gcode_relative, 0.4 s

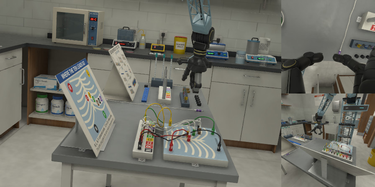R 395 -472 933, 0 -14 -99, -8 -99 14, 25, tips 0 -25 158, 30 123 158, 0 23 160, -30 123 158. Camera 909 1137 1298, -15 -96 -24, -99 13 9

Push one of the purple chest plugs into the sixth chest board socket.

G91 G1 X-45.7 Y-62.6 Z-48.7 A-0.9 B0.1 C-11.4 S24.8
